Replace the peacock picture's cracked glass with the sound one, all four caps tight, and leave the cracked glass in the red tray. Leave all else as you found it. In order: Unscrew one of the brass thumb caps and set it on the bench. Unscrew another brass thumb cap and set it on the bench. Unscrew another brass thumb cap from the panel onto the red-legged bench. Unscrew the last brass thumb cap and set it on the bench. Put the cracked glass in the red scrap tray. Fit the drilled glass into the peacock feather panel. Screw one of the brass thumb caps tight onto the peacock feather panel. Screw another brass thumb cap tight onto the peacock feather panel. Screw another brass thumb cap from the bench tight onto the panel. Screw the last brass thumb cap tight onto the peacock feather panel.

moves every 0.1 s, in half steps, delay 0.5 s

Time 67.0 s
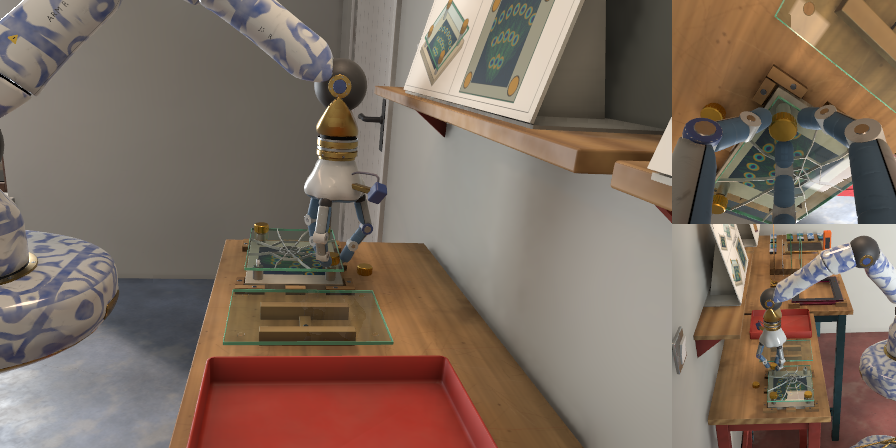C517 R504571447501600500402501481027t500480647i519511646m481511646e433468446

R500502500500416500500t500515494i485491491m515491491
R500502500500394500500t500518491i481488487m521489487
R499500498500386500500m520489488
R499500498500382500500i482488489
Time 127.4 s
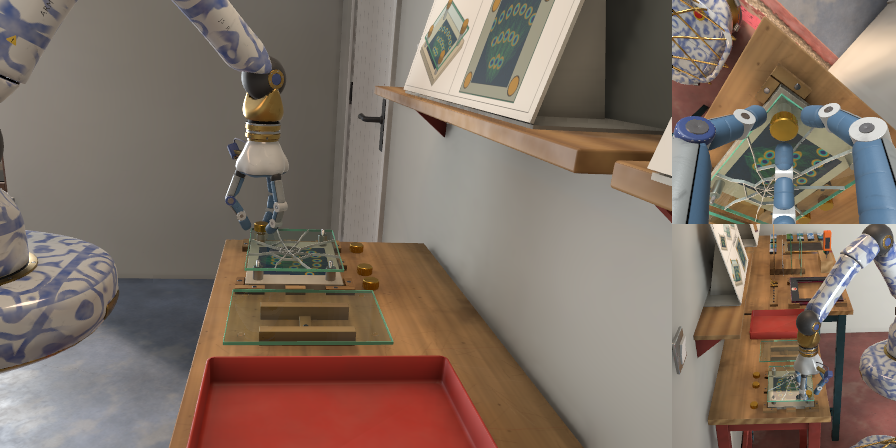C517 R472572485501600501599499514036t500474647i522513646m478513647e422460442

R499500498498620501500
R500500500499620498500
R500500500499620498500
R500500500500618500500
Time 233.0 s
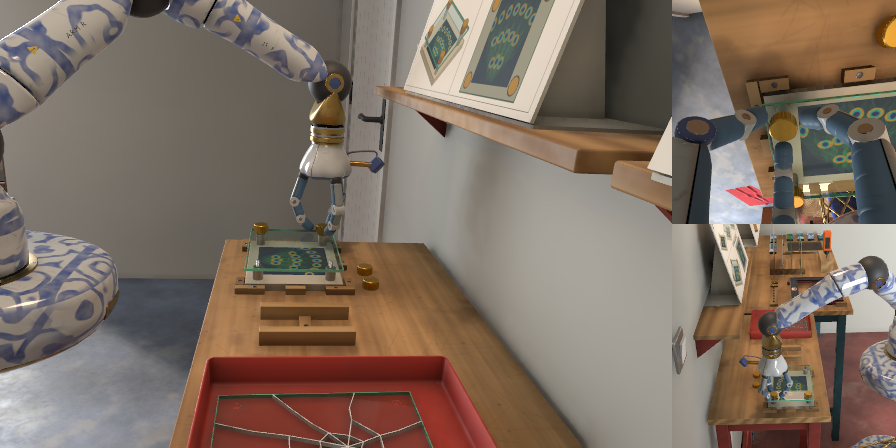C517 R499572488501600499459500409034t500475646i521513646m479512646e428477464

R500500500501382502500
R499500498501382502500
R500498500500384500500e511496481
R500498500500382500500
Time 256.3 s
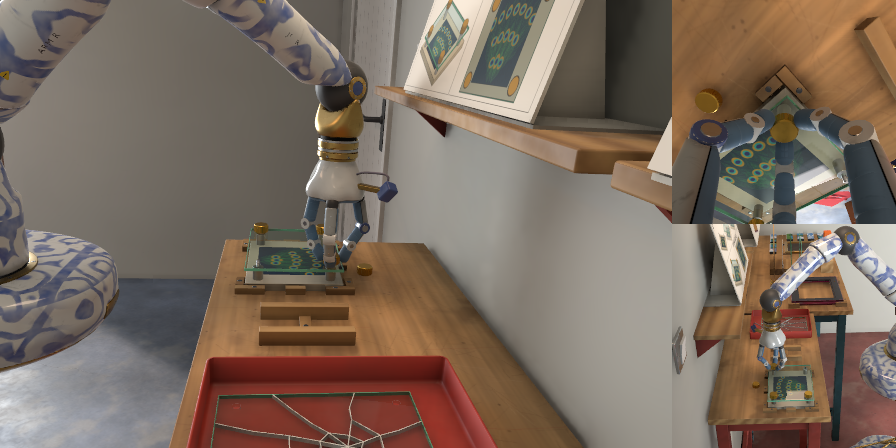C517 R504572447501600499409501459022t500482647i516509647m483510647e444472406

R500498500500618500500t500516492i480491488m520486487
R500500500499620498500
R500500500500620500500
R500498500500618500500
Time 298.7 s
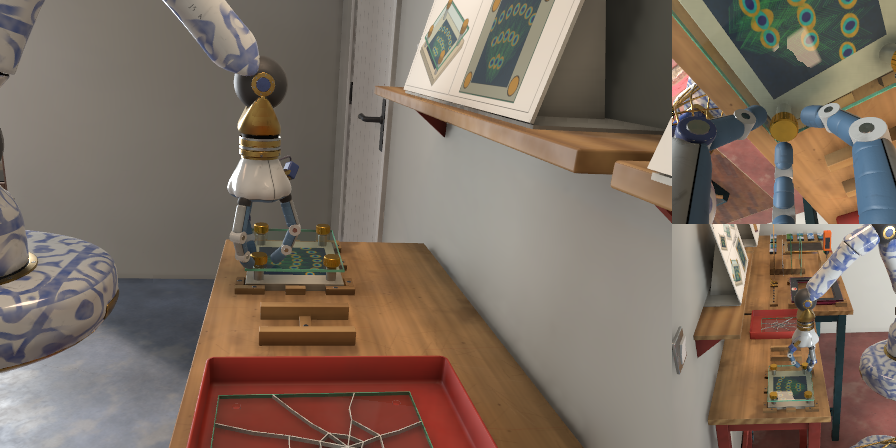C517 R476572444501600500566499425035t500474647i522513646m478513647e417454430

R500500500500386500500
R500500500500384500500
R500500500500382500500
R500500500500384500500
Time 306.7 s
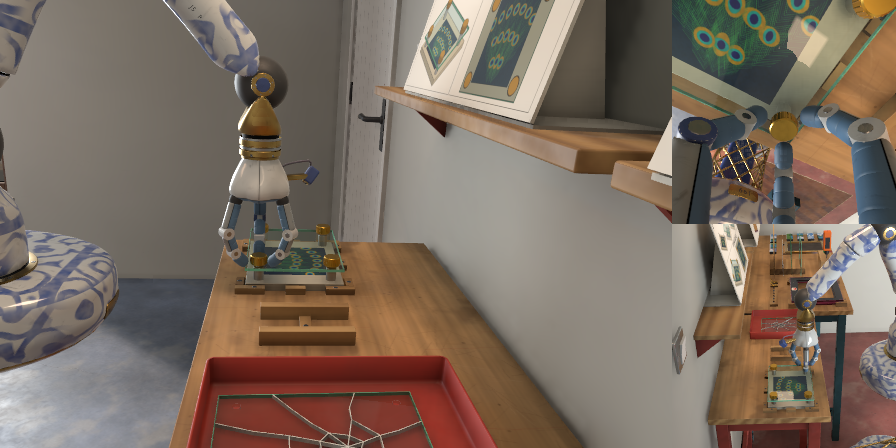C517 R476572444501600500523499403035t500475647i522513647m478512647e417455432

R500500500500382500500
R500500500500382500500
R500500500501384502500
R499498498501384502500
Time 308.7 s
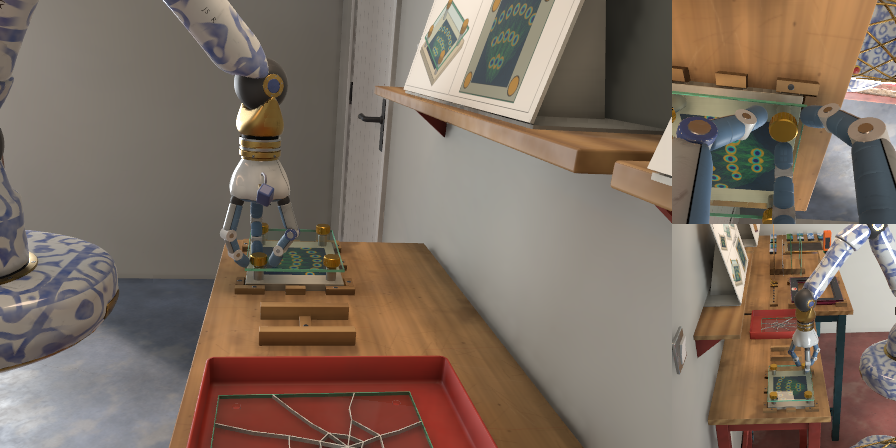C517 R476572444501600500402501519035t500475647i522513647m478513647e424457411

R501500502
hold
Rt500504500i497498500m504498500
R498500501t500506500i496497500m506497500e500504493
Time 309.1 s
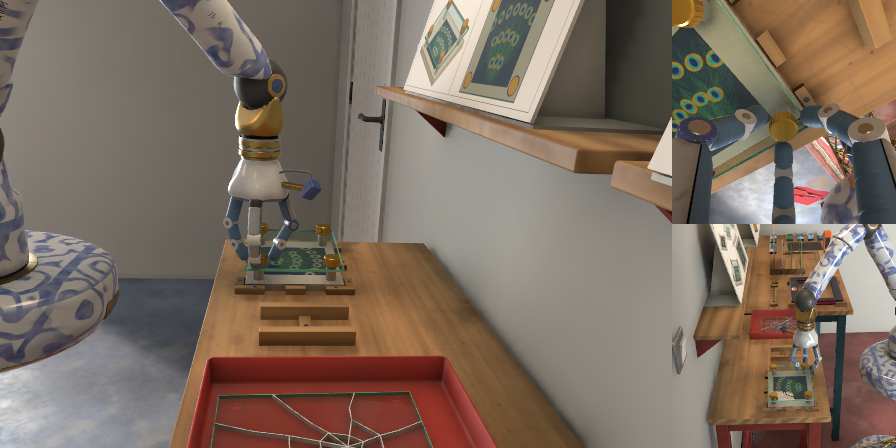C517 R476572444501600499418500443035t500475647i522513647m478513647e427460402

Rt500506500i496497500e502506489
Rt500506500i495497500m506497500e504506488
Ri495498500m506497500
R500500500500502500500t500501499i498499500m506497499e506506487
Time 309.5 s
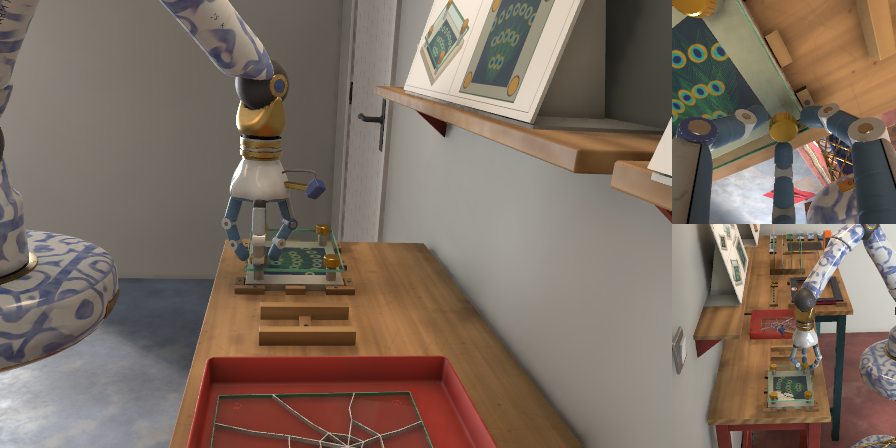C517 R477572444500600500421500439035t500475647i522513647m478512647e429461400

R500502500500506500500t500505498i496498498m504497498e506508484
R500502500500528500500t500508496i492495495m508495495e504504492
R500502500500554500500t500512495i488493493m512493493
R500500500500584500500t500511495i488494494
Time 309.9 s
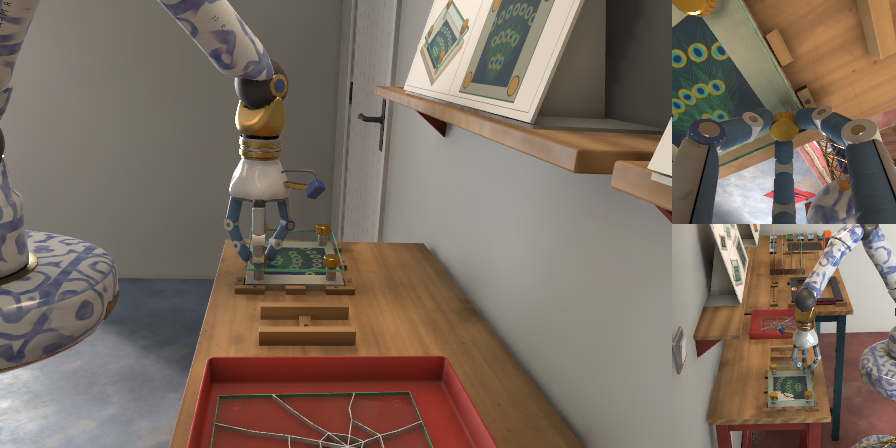C517 R476572444500600500420500439023t500481648i517510647m484509647e429462398

R499500498500604500500m511493494
R499500498500614500500m510492494
R499500498500616500500
R499500498498618501500
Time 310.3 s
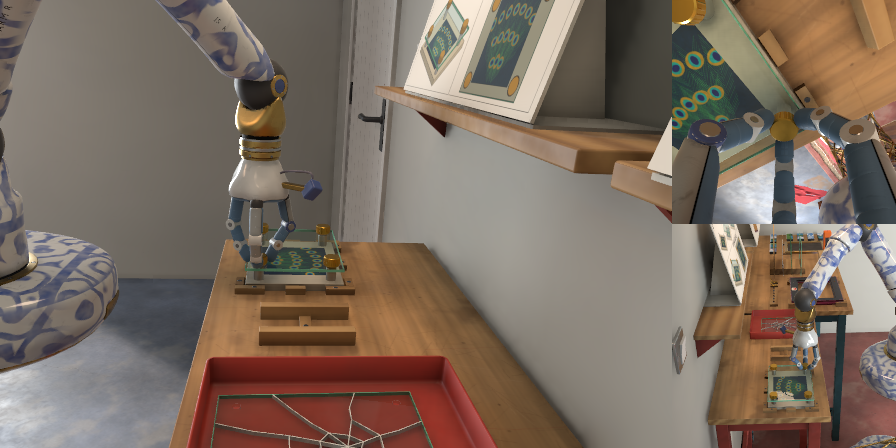C517 R476572444500600500415500447021t500481647i517509647m485509647e430463396

R499500498498618501500
R499500498500616500500
R499500498500618500500
R499500498498618501500
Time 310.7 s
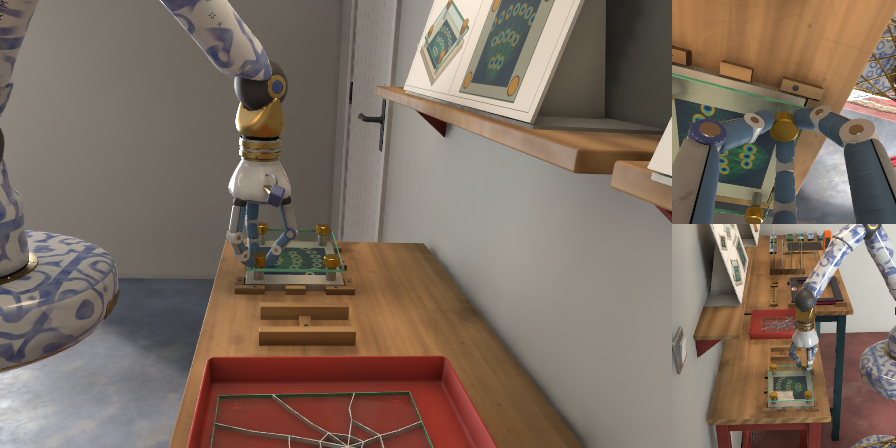C517 R476572444501600500401501514020t500482647i517508646m486509647e427460402

R497500499498616501500i489495495m510490494
R497500499500616500500
R499500498500618500500
R500500500500618500500
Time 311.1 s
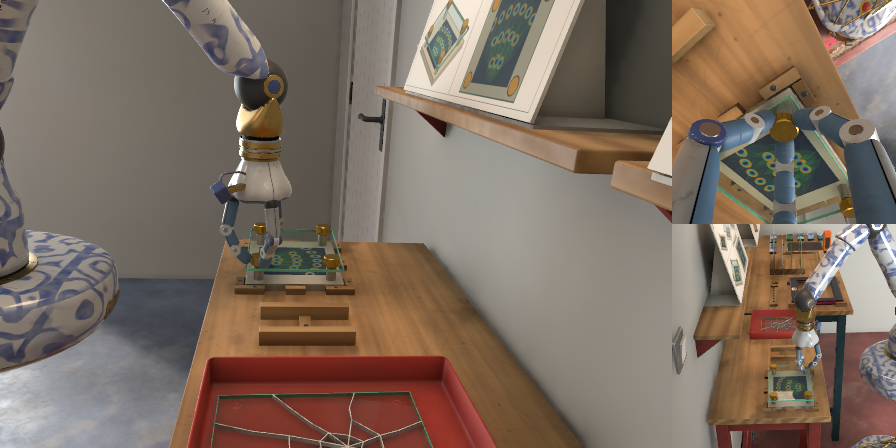C517 R477572444501600500446500584019t500482647i516508646m485509647e425457410

R500500500500616500500
R500500500500616500500
R500500500500618500500
R500500500500618500500
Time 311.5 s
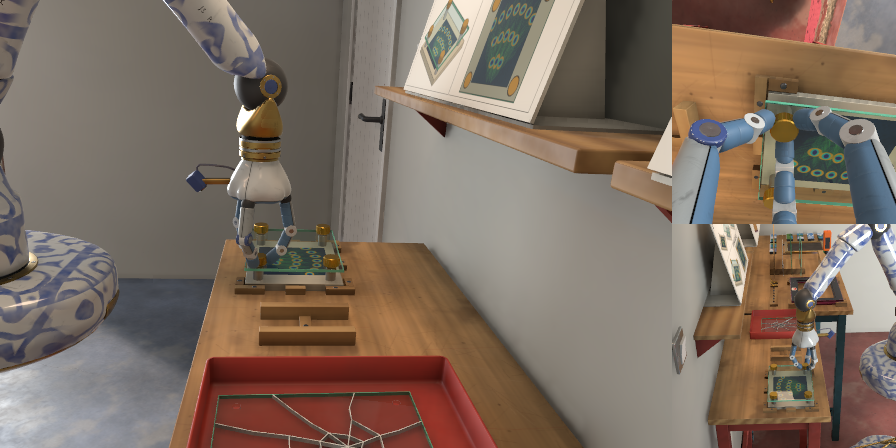C517 R476572444501600500539499592019t500482647i516509646m485509647e422456415

R500500500500616500500
R500500500500616500500
R500500500500618500500
R500500500500618500500
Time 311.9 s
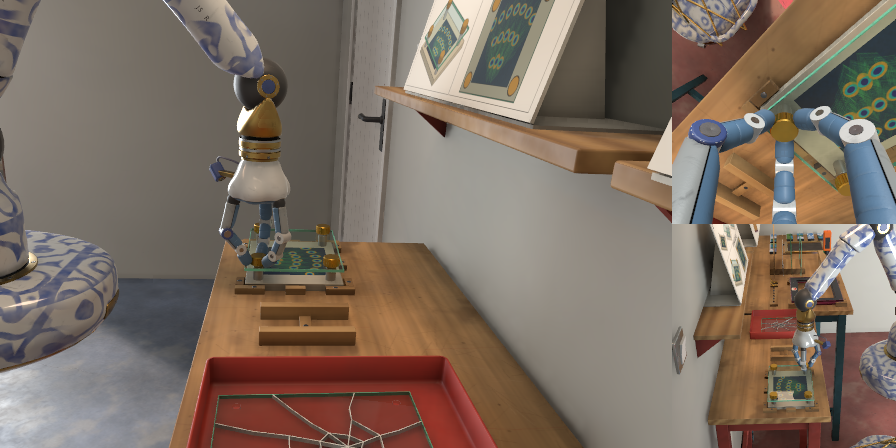C517 R476572444501600500595499531019t500482647i516509646m485509647e421455420

R500500500500618500500
R500500500500616500500
R500500500500616500500i488496495m510490494
R500500500499616498500
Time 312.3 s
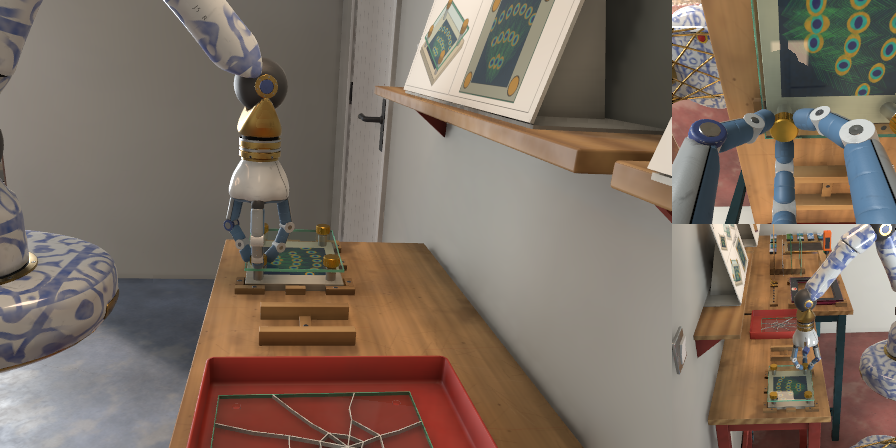C517 R476572444501600500591499458019t500482647i516508646m485509647e420455424

R500500500499618498500
R500500500500616500500
R502500499500618500500
R500500500500618500500
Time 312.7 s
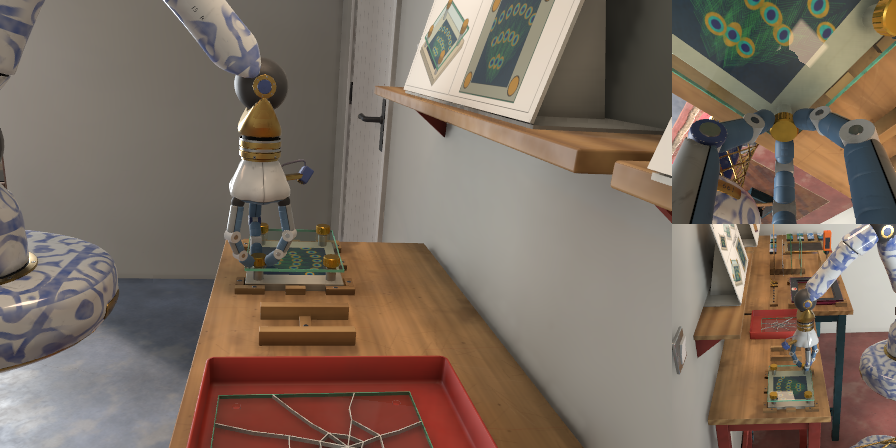C517 R476572444500600500517500401019t500482647i516508646m485509647e419455428

R500500500500608500500
R500500500500570500500
Rt500509496i487498494m508488493
hold
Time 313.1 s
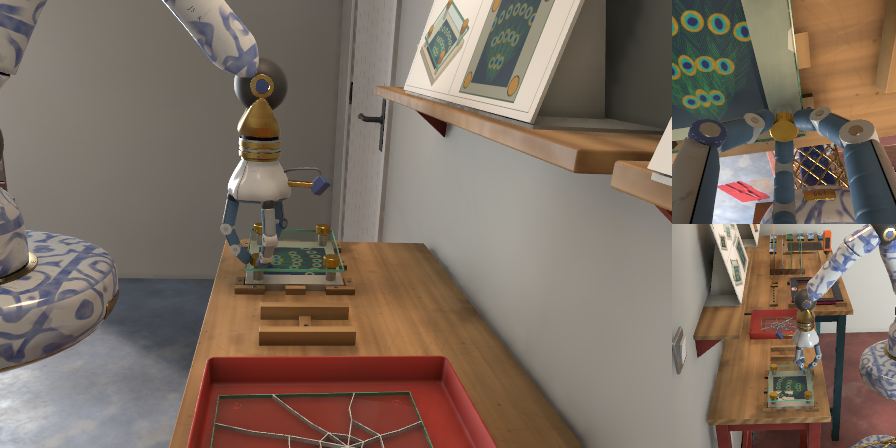C517 R476572444500600500436501423019t500482647i516509646m485509647e417455432

hold
Rt500505498i493499497m504494497e498502508
Rt500499500i500500501m501500500
R499498498i501500500m500501500
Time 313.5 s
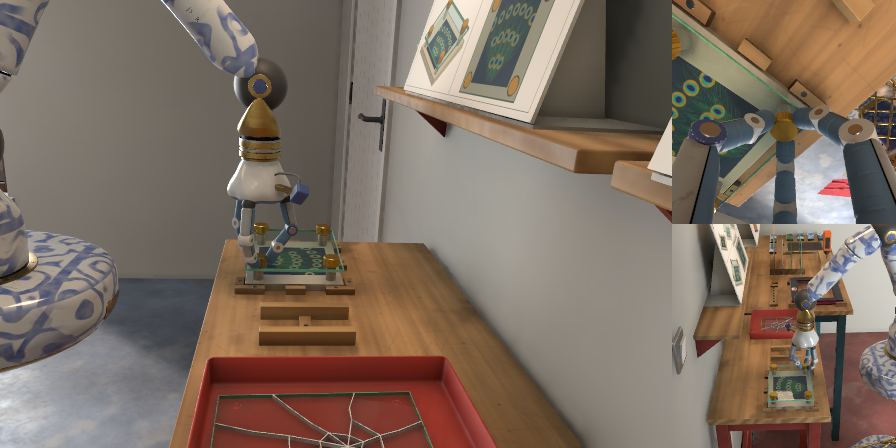C517 R476572444501600500403501475019t500482647i517507646m486510647e416455436

R501498497500494500500t500498500i501501500m499501500e497502509
R502500499500472500500t500498500i502501500m498501500e499502506
R500500500500446500500t500497500i503502500m498501500
R500498500500420500500t500495500i505504500m494503500
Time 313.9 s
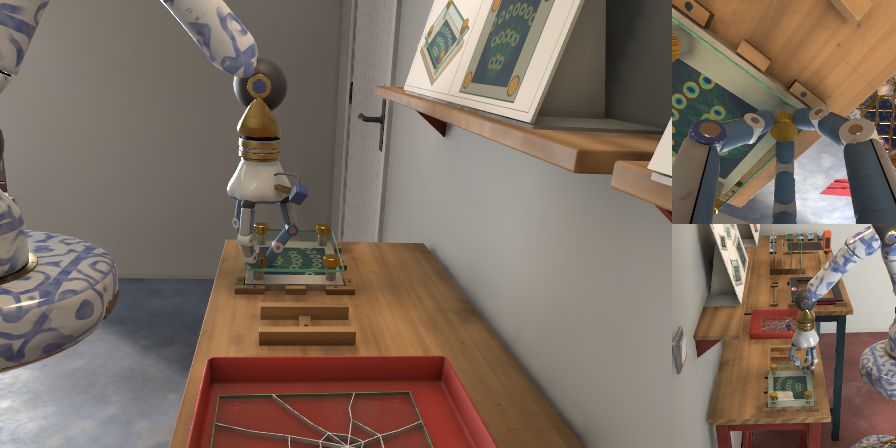C517 R476573444501600500403501475020t500482647i517508646m485510646e416455437

R500498500500400500500i503504500
R500500500500390500500m496501500
R500500500500388500500
R500500500500390500500
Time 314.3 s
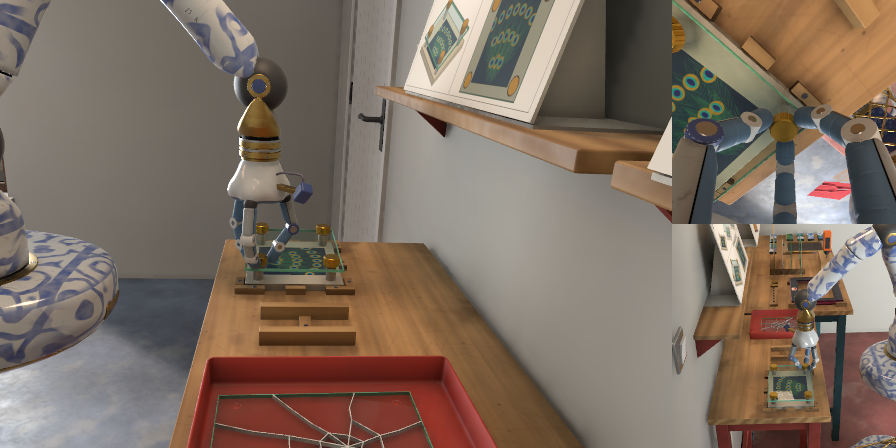C517 R476572444501600500408501462025t500479647i519509647m483511647e416456438

R500500500500390500500
R500500500500390500500
R500498500500390500500
R500498500500390500500
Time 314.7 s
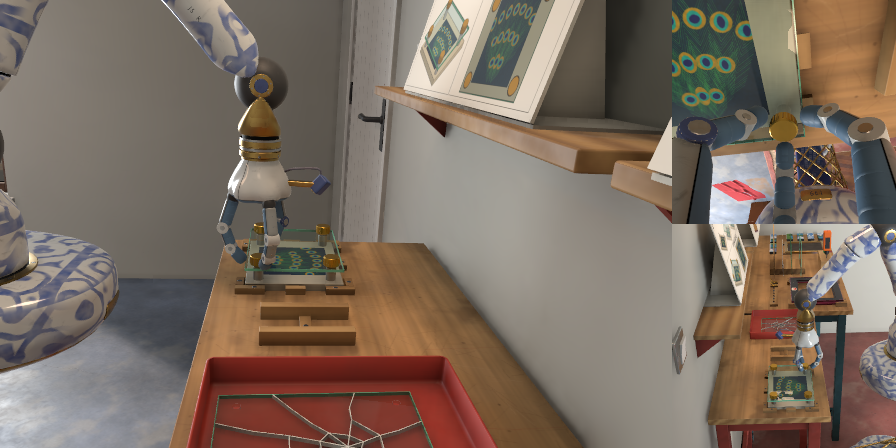C517 R476572444500600500457500410034t500475647i522512647m478513647e416455434

R500500500501396502500
R499500498501436502500
R500500500500476500500
R500500500
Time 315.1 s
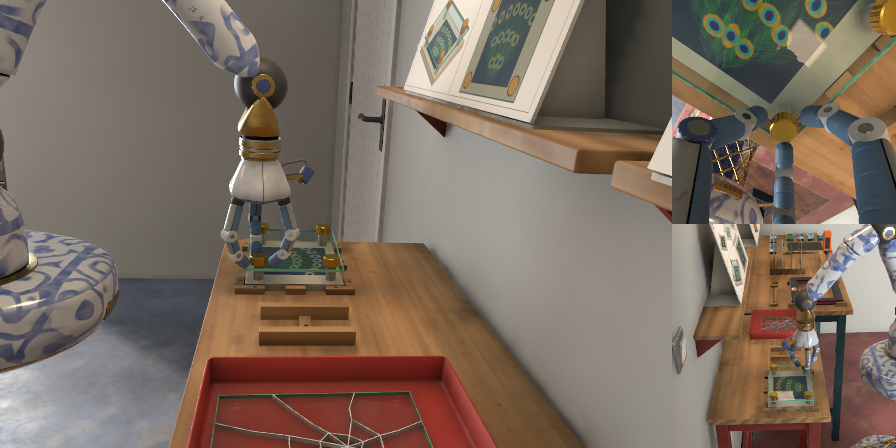C517 R476572444501600499535499406034t500475647i522513647m478513647e418455431

hold
hold
hold
Rt500506500i496497500m505497500
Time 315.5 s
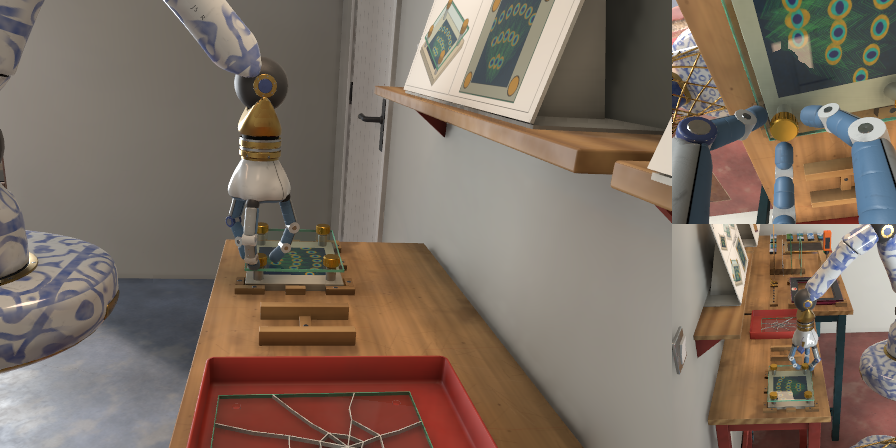C517 R476572444501600500582499442034t500475647i522513647m478513647e418455428

hold
R500500500500502500500t500506500i495498500m505497500
Rt500506500i495498500m505497500
Rt500501500i495498500m505497500
R500502500500506500500i498499500m503498500
